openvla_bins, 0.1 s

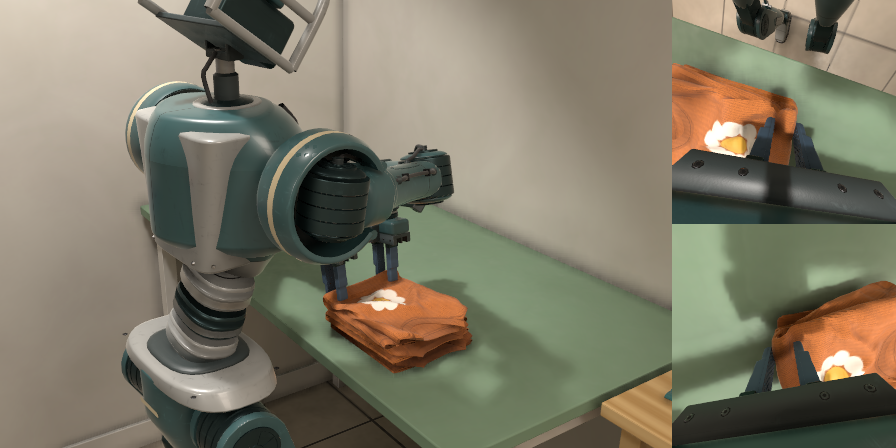R 105 103 1674, 8 97 22, 61 13 -78, 27. L 1 136 1594, 13 96 25, -60 -12 79, 26. Base. Camera 1579, -1 -93 -36

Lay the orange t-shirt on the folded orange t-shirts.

127 127 129 130 127 130 82 127 127 129 130 127 129 82 128 128 128
